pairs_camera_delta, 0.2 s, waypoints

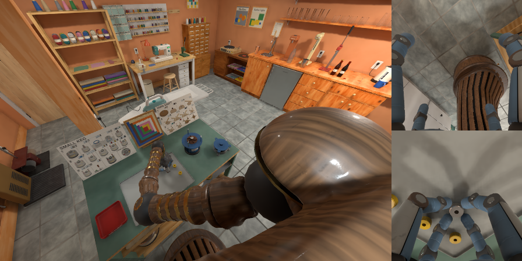R -247 302 1057, 0 70 71, -59 -58 56, 32, tips 0 -27 178, 25 0 178, 0 25 178, -26 -1 178. L -465 928 386, -1 70 72, -76 -47 45, 195, tips 0 110 179, 110 0 179, 0 -110 179, -110 0 179. Base. Head -36 46. Camera 1791, 0 -70 -72

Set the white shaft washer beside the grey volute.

R: position x=+0 y=+0 z=+0 grip=+5 thumb thumb_x=+0 thumb_y=-2 thumb_z=+0 index index_x=+2 index_y=+0 index_z=+1 middle middle_x=+0 middle_y=+3 middle_z=+1 ring ring_x=-3 ring_y=+0 ring_z=+1 | L: position x=+0 y=+0 z=+0
